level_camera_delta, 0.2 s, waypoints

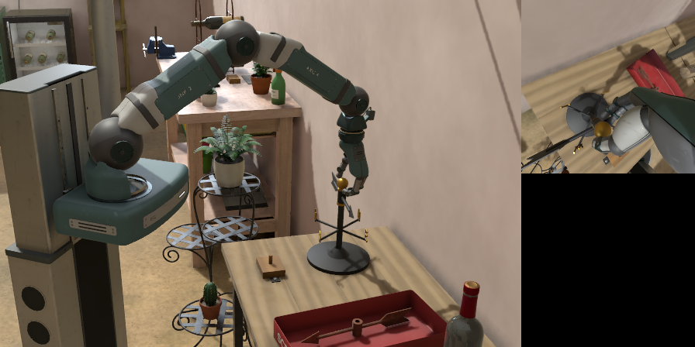R 228 659 1557, -31 80 52, 40 60 -69, 34, tips 15 22 125, 24 71 126, 6 71 126. Base. Camera 897, 0 38 93, 100 0 0

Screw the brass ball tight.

R502500502501440499501t500500500i500500500m500500500 B500500500
